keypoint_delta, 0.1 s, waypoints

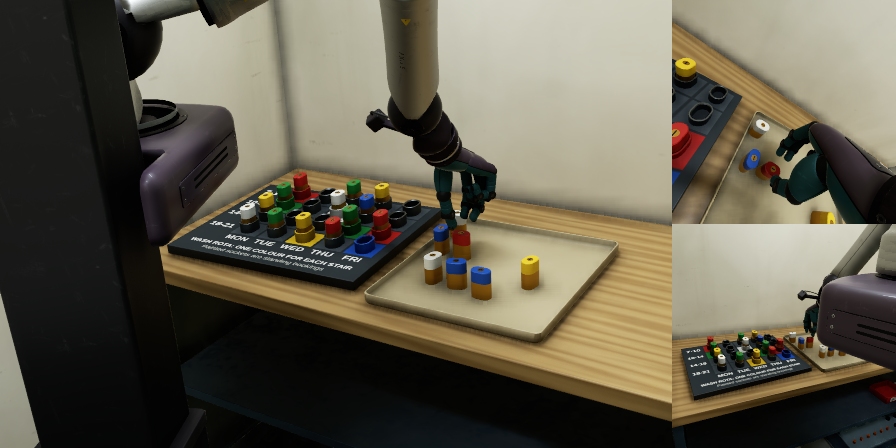R 147 553 1308, 0 100 0, 70 0 72, 28, tips 15 25 124, 24 68 125, 6 69 125, -10 40 66, -21 39 59. Camera 629, -3 39 92, 100 9 0

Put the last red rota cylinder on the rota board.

R499500500497500497504500504t500500500i500500500m500500500r500500500l500500500
